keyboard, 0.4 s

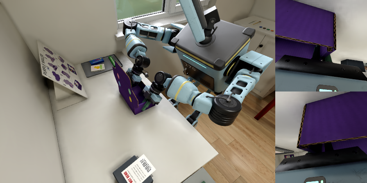R -84 668 679, -52 82 -23, 48 6 -87, 21. L 22 659 500, -51 82 -28, 49 1 -87, 9. Base. Camera 1512, -1 72 69, 100 1 0

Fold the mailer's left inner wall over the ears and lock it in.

R> x1 L> x9
